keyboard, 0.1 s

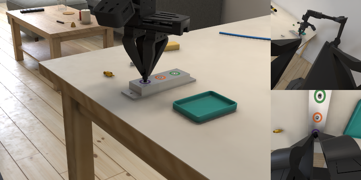R 17 232 614, 0 100 -1, 84 -1 -55, 9. L -328 49 768, 76 12 -63, -59 -29 -76, 66. Camera 275, 0 40 92, 100 0 0

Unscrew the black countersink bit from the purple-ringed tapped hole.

R> q1 x9
